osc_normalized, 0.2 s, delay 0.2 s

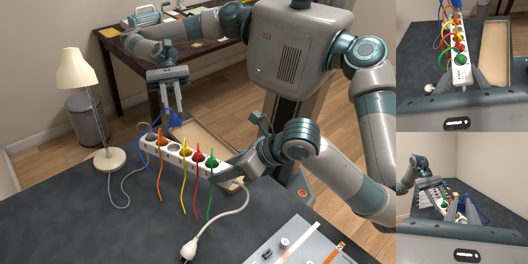R 561 -67 252, 59 78 -19, 79 -61 -8, 23. L 558 100 133, 17 -63 -76, -98 -15 -9, 55. Camera 954 383 708, -55 -51 -66, -68 73 0

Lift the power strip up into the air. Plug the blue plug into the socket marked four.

[0.031, -0.008, -0.062, 0.027, -0.037, 0.021, 0.79, -0.002, 0.004, 0.011, 0.003, -0.006, 0.014, 0.30]
